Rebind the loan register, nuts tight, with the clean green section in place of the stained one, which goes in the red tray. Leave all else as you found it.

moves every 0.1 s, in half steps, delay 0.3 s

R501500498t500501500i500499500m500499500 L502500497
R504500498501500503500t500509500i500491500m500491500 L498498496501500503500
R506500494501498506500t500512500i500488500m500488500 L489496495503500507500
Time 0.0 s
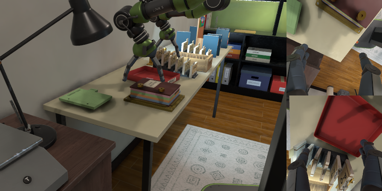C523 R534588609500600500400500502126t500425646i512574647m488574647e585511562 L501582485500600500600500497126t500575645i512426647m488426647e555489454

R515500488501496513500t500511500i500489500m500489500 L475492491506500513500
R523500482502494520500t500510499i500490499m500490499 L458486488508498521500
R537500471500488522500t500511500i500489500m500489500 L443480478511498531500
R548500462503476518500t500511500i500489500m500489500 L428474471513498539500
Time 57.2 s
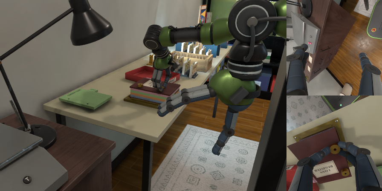C523 R522601511500600499441500419018t500482644i512518646m488516646e584523464 L526568364441581506581559494126t500575645i512426647m488426647e625498340

R499498502
hold
hold
R501502503
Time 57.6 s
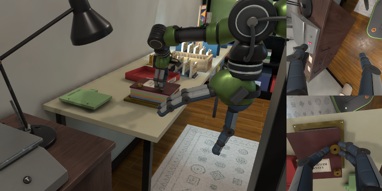C523 R522600512500600500457500410018t500482644i512518646m488516646e588522462 L526568364441581506581559494126t500575645i512426647m488426647e625498340

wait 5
R500504504
hold
hold
hold
R499496502
R495486497
R481484478
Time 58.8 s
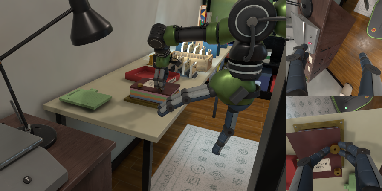C523 R522599512500600500456500410018t500482644i512518646m488516646e588522462 L526568364441581506581559494126t500575645i512426647m488426647e625498340

R465488459
R446500435
R436514422
R432536417
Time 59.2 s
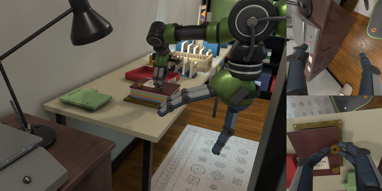C523 R519597508500600500456500410018t500482644i512518646m488516646e588522464 L526568364441581506581559494126t500575645i512426647m488426647e625498340

R433554419
R440570426
R446574435
R460570451
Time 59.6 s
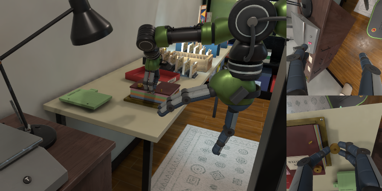C523 R509600495500600500456500410018t500482644i512518646m488516646e585523468 L526568364441581506581559494126t500575645i512426647m488426647e625498340

R470560465t500507498i500490496
R482548479
R489540488
R494534494
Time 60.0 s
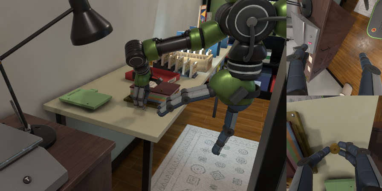C523 R500613484501600500456500410018t500482644i512517646m488516646e571524471 L526568364441581506581559494126t500575645i512426647m488426647e625498340

R498528499
R499518502
Rt500506498i500494498m500495499
Rt500502499i500498499m500498499
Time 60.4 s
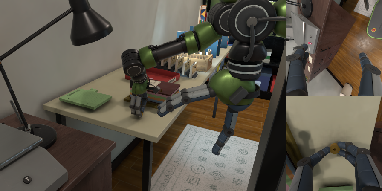C523 R499619481500600500456500410018t500482644i512517646m488516646e567524471 L526568364441581506581559494126t500575645i512426647m488426647e625498340

Rt500499500i500501500m500501500
Rt500498500i500502500m500502500
Rt500497500i500503500m500504500
R501504503t500496500i500504500m500504500
Rm500504500
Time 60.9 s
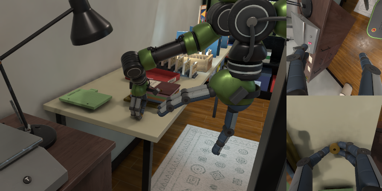C523 R498620481500600500456500410020t500480645i512518646m488517646e566524471 L526568364441581506581559494126t500575645i512426647m488426647e625498340

Ri500504500m500504500
Rt500498500m500504500
Rt500498501
Rm500502501
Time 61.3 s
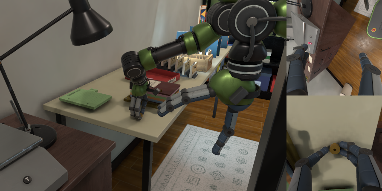C523 R499620481500600500456500410028t500476645i512522646m488521646e566524471 L526568364441581506581559494126t500575645i512426647m488426647e625498340

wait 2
R501492503
R500480504
R499458513
R497438527
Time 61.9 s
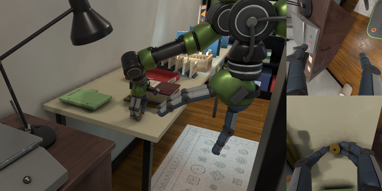C523 R499620481500600500456500410033t500474646i512524646m488525647e566524471 L526568364441581506581559494126t500575645i512426647m488426647e625498340

R497424553
R497420576
R496424597
R496436607
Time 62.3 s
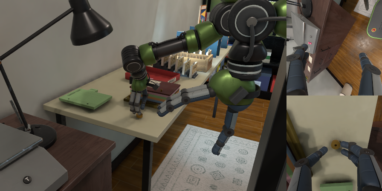C523 R498613483500600500456500410033t500474646i512524646m488525647e569524471 L526568364441581506581559494126t500575645i512426647m488426647e625498340

R500456616
R501476621
R504494614
R503502599
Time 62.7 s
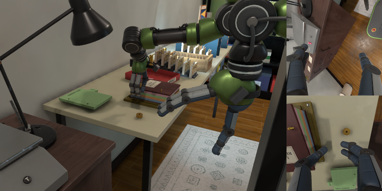C523 R498600498500600499456499410033t500474646i512524646m488525647e572524471 L526568364441581506581559494126t500575645i512426647m488426647e625498340

R502510572
R502512546
R501512524
hold
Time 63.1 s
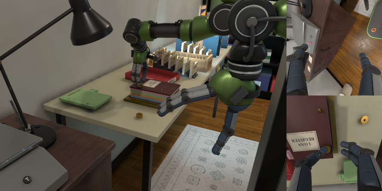C523 R498596517500600499456499410033t500474646i512524646m488525647e568524473 L526568364441581506581559494126t500575645i512426647m488426647e625498340

hold
hold
R501512503500502500500
R502522504
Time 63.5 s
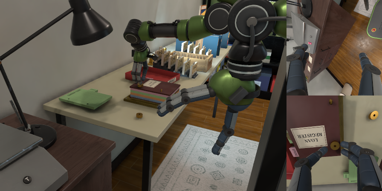C523 R498597523500600499456500410033t500474646i512524646m488525647e565523474 L526568364441581506581559494126t500575645i512426647m488426647e625498340

R501530506500504500500
R500530507
R500522504
hold
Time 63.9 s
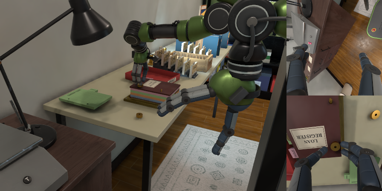C523 R499600523500600500455500411033t500474646i512524646m488525647e565523474 L526568364441581506581559494126t500575645i512426647m488426647e625498340

hold
Rt500504500i500497501m500495500
Rt500505500i500496501m500494500
Rt500505500
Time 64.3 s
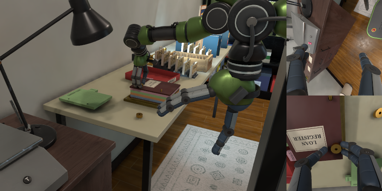C523 R499602524500600500455500411033t500474646i512524646m488525647e564523475 L526568364441581506581559494126t500575645i512426647m488426647e625498340

Rt500505500i500494500m500494500
Rt500501499i500498499m500498499
Rt500506498i500494498m500493498
Rt500514494i500488495m500487495
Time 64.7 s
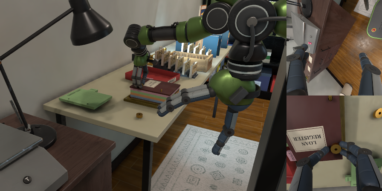C523 R499602524500600500455500411025t500479646i512521647m488521647e564523475 L526568364441581506581559494126t500575645i512426647m488426647e625498340

Rt500522490i500481493m500481492
Rt500522489i500480492m500480491
Ri500480492m500479492
R500502504500496500500
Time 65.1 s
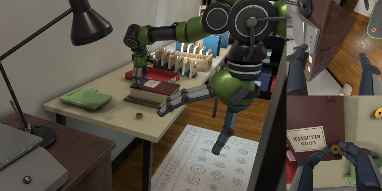C523 R499602523500600500455500411018t500484644i512519646m488518646e564523475 L526568364441581506581559494126t500575645i512426647m488426647e625498340

R500502504500466500500
R500502504500432500500
R500502504500408500500
R500502504500398500500
R500502504501396503500
R500502504501396503500t500516493i500484494m500485494
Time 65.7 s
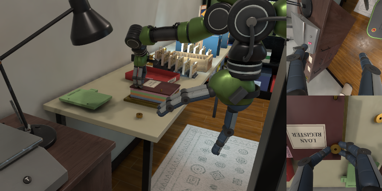C523 R498603524500600499470499405017t500484643i512519646m488517646e566524474 L526568364441581506581559494126t500575645i512426647m488426647e625498340

R501502503501396503500t500505498i500494498m500495498
R502502504502406501500t500499500i500501500m500501500
R501502506502460501500t500498500i500502500m500502500
R503504507500524500500t500497500i500503500m500503500
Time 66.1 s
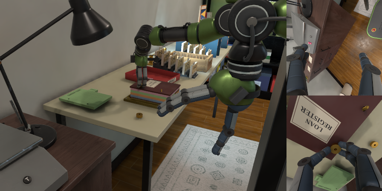C523 R498602523500600499538499407017t500484643i512519646m488517646e575524468 L526568364441581506581559494126t500575645i512426647m488426647e625498340

R504504505500578500500t500497500i500503500m500503500
R503504507500608500500
R501502506503622499500t500499500
R498502506503628499500
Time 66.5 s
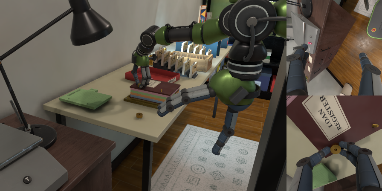C523 R498602523500600499557499418022t500481644i512521646m488520647e576524468 L526568364441581506581559494126t500575645i512426647m488426647e625498340

R498502503501630498500
R499502502501632498500m500501500
R500504500499630497500t500501502i500496500m500499500
R500504500498630499500
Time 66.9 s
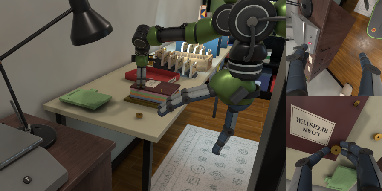C523 R499602524500600499492499400027t500479644i512523646m488522647e570524472 L526568364441581506581559494126t500575645i512426647m488426647e625498340

R500504500498630499500t500502501i500495500
R500502500498630499500t500500501i500499500m500499500
R502502501497598498500t500507497i500495498m500493498
R501502503497516498500t500516493i500488495m500486495
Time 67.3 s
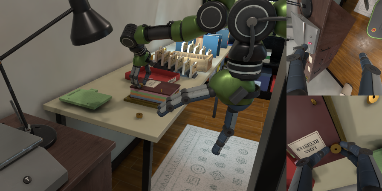C523 R499602524499600500423500436025t500480645i512522647m488522647e558522478 L526568364441581506581559494126t500575645i512426647m488426647e625498340

R498504503497438501500t500524488i500481492m500480492
R498504503499388502500t500521489i500480492m500485494
R498502503499374502500t500517492i500483494m500488496
R498502503500370500500t500513495i500485496m500491498
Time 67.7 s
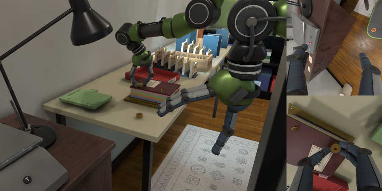C523 R499602523500600500401500487018t500484644i512520646m488517645e552521483 L526568364441581506581559494126t500575645i512426647m488426647e625498340

R498502503500370500500t500516494i500483495m500489497
R498502503500370500500t500518492i500481493m500486495
R501504503502370501500t500521490i500479491m500484493
R501504503501368503500
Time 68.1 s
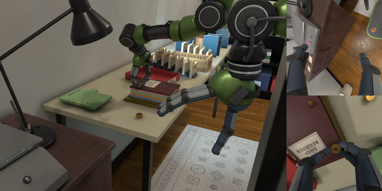C523 R499602524500600499441499419016t500485643i512519646m488516645e563523476 L526568364441581506581559494126t500575645i512426647m488426647e625498340

R501504503501372503500t500512495i500487496m500490497
R501504503499382502500t500502499i500498500m500499500
R502504504499394502500t500499500i500502500m500501500
R504504505499446502500t500497500i500503500m500502500
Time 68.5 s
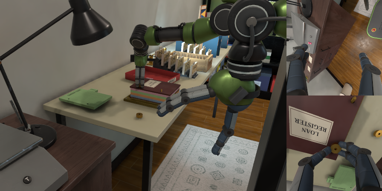C523 R498602523501600499506499400015t500485643i512519646m488516645e571524471 L526568364441581506581559494126t500575645i512426647m488426647e625498340

R504504505501514503500t500497500i500504500m500503500
R504504505500570500500t500496500i500504500m500503500
R502504504500604500500i500502500
R501504506500620500500
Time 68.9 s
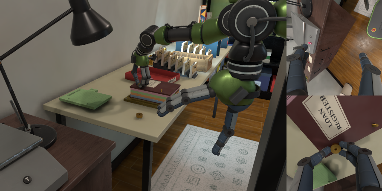C523 R498602523501600499563499422020t500483644i512521647m488519646e576524468 L526568364441581506581559494126t500575645i512426647m488426647e625498339

R500504504503628499500
R500504504503632499500
R501502503501632498500
R501502503499632497500t500501502i500495500m500497501
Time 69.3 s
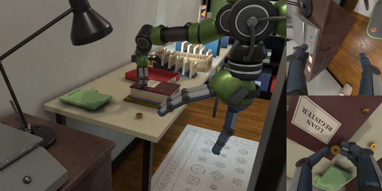C523 R499602523500600498516498401027t500479644i512524647m488522646e573524470 L526568364441581506581559494126t500575645i512426647m488426647e625498340

R502504501498630499500
R502504501498630499500t500502502i500495500m500496501
R500504500498630499500t500499500i500499500m500499500
R500502500497610498500t500506497i500494498m500495498
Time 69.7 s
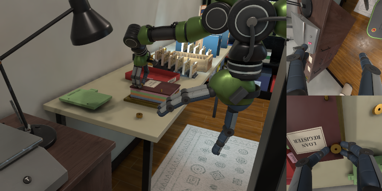C523 R499602524499600500433500426026t500479645i512523647m488521646e559523478 L526568364441581506581559494126t500575645i512426647m488426647e625498340

R499504502497534498500t500515493i500488495m500489495
R500504504497452498500t500522489i500481493m500483493
R500504504498394499500t500522489i500480492m500484493
R500502504499376502500t500516494i500484495m500490497
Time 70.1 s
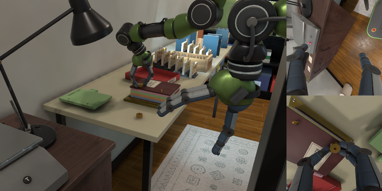C523 R499602523499600501401500488020t500482644i512520647m488517646e552521483 L526568364441581506581559494126t500575645i512426647m488426647e625498340

R500502504500370500500t500513495i500485495m500491497
R500502504500370500500t500515495i500484495m500490497
R500502504500370500500t500517493i500482493m500487495
R500504504499370502500t500519491i500480492m500485494
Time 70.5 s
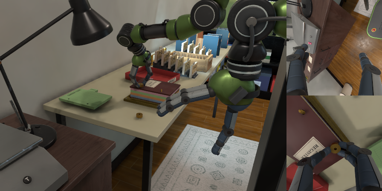C523 R499602524500600499424499435016t500485643i512520646m488515645e559523477 L526568364441581506581559494126t500575645i512426647m488426647e625498340

R501504503499370502500t500520490i500478491m500484493
R501504503501372503500t500514494i500484495m500488496
R501504503501382503500t500504499i500495499m500497499
R503504502501390503500t500499500i500501500m500501500
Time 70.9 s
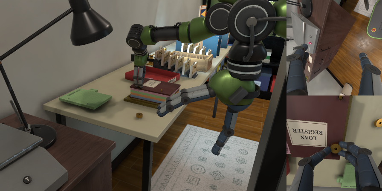C523 R498602524501600499492499400015t500485643i512520646m488515645e571524471 L526568364441581506581559494126t500575645i512426647m488426647e625498340

R504504505501434503500t500497500i500502500m500502500
R504504505500500500500t500497500i500503500m500503500
R504504505500560500500t500496500i500504500m500503500
R504506505500600500500i500503500
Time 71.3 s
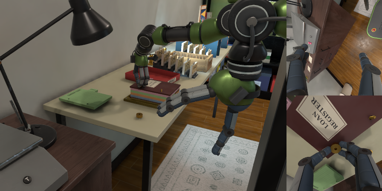C523 R498602523501600499553499415018t500484644i512521647m488517646e576524468 L526568364441581506581559494126t500575645i512426647m488426647e625498340

R501504506500618500500t500498500i500501500
R500502507502628501500
R500502504501630498500m500500499
R501504503501632498500
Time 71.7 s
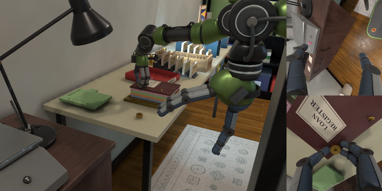C523 R499602523500600499528499404027t500480644i512525647m488521646e573524470 L526568364441581506581559494126t500575645i512426647m488426647e625498340

R502504501499630497500t500500502i500496500m500498501
R502504501499630497500t500502502i500495500m500502501
R502504501498630499500t500502501i500494500
R500502500498630499500t500500499i500499500m500499500
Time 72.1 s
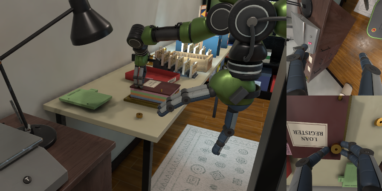C523 R499602524499600500452499412027t500479644i512525647m488522645e563523476 L526568364441581506581559494126t500575645i512426647m488426647e625498340

R500502500498626499500t500505498i500495498m500494499
R500502500497592498500t500513494i500489496m500487496
Rt500522490i500482493m500481493
Rt500522489i500481492m500483493
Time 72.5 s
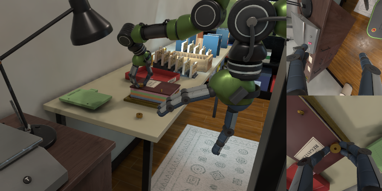C523 R499602523499600501407499463024t500481645i512521647m488523647e555522481 L526568364441581506581559494126t500575645i512426647m488426647e625498340

Rt500520491m500487495
Rt500514495i500485495m500492498
hold
hold
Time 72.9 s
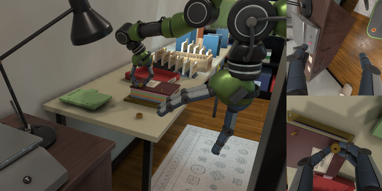C523 R499602523500600500400500502016t500484643i512519646m488515644e550520484 L526568364441581506581559494126t500575645i512426647m488426647e625498340

Ri500486495
R499502502
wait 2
R498502503500458500500t500513494i500487495m500493497
R498502503500414500500t500511496i500489496m500494498
R498502503500380500500t500510496m500495498
R500502504500372500500
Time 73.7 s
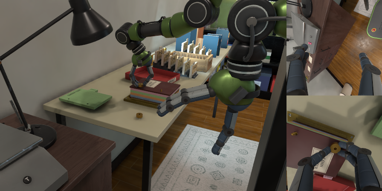C523 R499602523500600499400500502016t500484644i512519646m488515645e550520484 L526568364441581506581559494126t500575645i512426647m488426647e625498340

R500502504500370500500t500511496
R500502504502370501500t500508497i500491497m500496499
R500502504502370501500t500509497i500490497
R501502503501370503500
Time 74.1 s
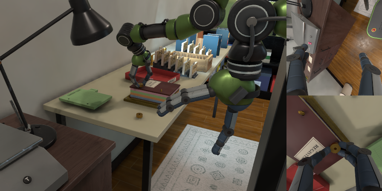C523 R498602523500600499416499445017t500484644i512519646m488515645e556522479 L526568364441581506581559494126t500575645i512426647m488426647e625498340

R501502503499370502500m500495498
R501504503499370502500t500506498i500492498m500496499
R501504503501378503500t500502499i500497499m500499499
R501504503501388503500t500499500i500501500m500501500
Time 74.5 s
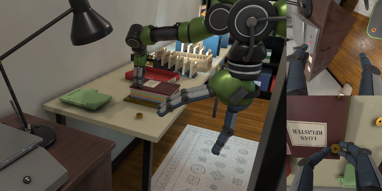C523 R498602524500600499480499402017t500484644i512520646m488516645e568524473 L526568364441581506581559494126t500575645i512426647m488426647e625498340

R502504504501428503500t500497500i500502500m500502500
R504504505500494500500t500497500i500503500m500503500
R504504505500556500500t500496500i500503500m500503500
R504504505500596500500
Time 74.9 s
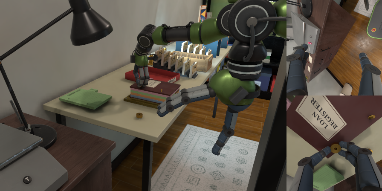C523 R497602523501600499558499419019t500483644i512522647m488517645e576524468 L526568364441581506581559494126t500575645i512426647m488426647e625498340

R501504506502616501500i500501500m500502500
R501504506502626501500
R500504504501630498500
R501502503501632498500t500499500
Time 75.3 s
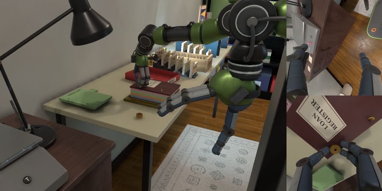C523 R498602523501600499539499408026t500480644i512524647m488520646e575524469 L526568364441581506581559494126t500575645i512426647m488426647e625498339

R501502503499632497500t500499502i500497500m500500501
R502504501498632499500t500502502i500494500m500497501
R502504501498630499500t500503501
R501504498498630499500t500505500i500499500m500496500
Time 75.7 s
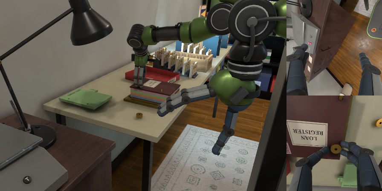C523 R498602524499600500463499407027t500479644i512525647m488522646e566523474 L526568364441581506581559494126t500575645i512426647m488426647e625498340

R500502500498624496500t500502499i500498499m500499500
R502502501498558496500t500505498i500496498m500498499
R501504503498474499500t500508497i500493498m500495498
R499504502499406502500t500507497m500496498
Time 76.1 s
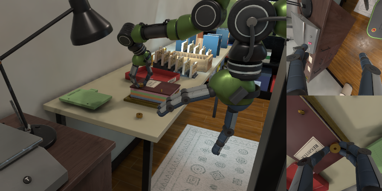C523 R499602523499600500408499461022t500481646i512520647m488519647e555522480 L526568364441581506581559494126t500575645i512426647m488426647e625498340

R498502503499378502500
R498502503500370500500t500507497i500493498m500497499
R500502504500368500500t500508498i500492498m500496499
R500502504500368500500t500509497i500491497m500495499
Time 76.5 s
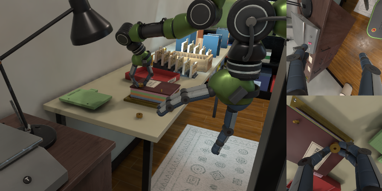C523 R499602523499600500410499457019t500482645i512519646m488516645e556522480 L526568364441581505581559494126t500575645i512426647m488426647e625498340

R500502504502368501500t500510497i500490497m500494498
R500504504502368501500
R501504503501370503500t500507497i500491497m500494498
R502504504501378503500t500503499i500496499m500498499
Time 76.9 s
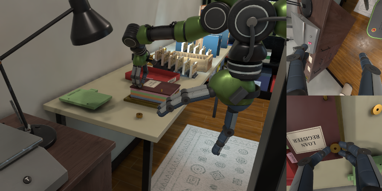C523 R498602523500600499467499406018t500484645i512520646m488517646e567524473 L526568364441581506581559494126t500575645i512426647m488426647e625498340

R502504504501386503500t500499500i500501500m500501500
R503502507502414501500t500498500i500502500m500502500
R503504507502478501500t500497500i500503500m500503500
R503504507500542500500t500496500i500504500m500504500
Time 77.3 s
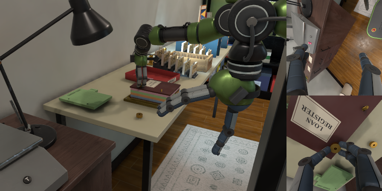C523 R498602523501600499533498406018t500483645i512520646m488517646e574524469 L526568364441581506581559494126t500575645i512426647m488426647e625498340

R504504505499590502500t500496500i500503500m500503500
R501502506502614501500m500503500
R501502506503624499500t500497500
R500502504503630499500
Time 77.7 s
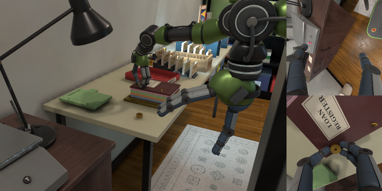C523 R498602523501600499554499416024t500480645i512523647m488520646e576524468 L526568364441581506581559494126t500575645i512426647m488426647e625498339

R500502504501630498500t500498501m500501501
R501502503501630498500i500499500
R499504502498630499500t500504501i500495500m500496501
R500504500498630499500t500505500
